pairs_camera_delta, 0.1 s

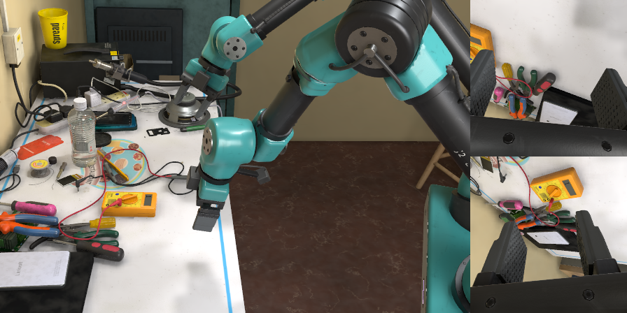R -108 -121 1492, -50 82 29, 84 54 -5, 50. L -64 98 1269, -26 67 70, 3 73 -69, 94. Camera 1636, 5 -86 -51

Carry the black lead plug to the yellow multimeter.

R: position x=-40 y=+16 z=+0 rotation rx=+4.1 ry=+0.9 rz=+1.8 | L: position x=-10 y=+3 z=+12 rotation rx=-14.4 ry=+15.4 rz=+15.8
